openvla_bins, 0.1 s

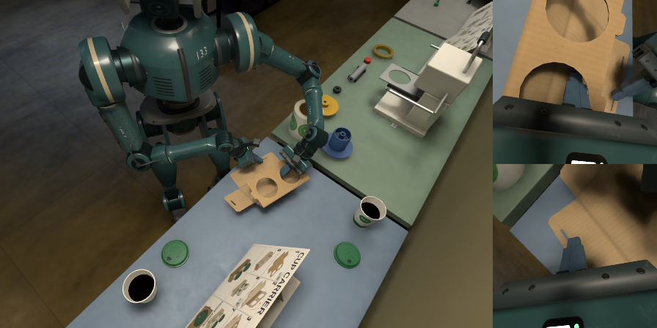R 53 -13 1177, 62 31 72, 19 83 -53, 0. L 124 46 1094, -55 66 52, -61 -74 29, 0. Base. Camera 1769, 6 -55 -83

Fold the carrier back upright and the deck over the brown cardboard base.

128 128 128 128 128 128 0 123 127 135 131 129 124 1 128 128 128
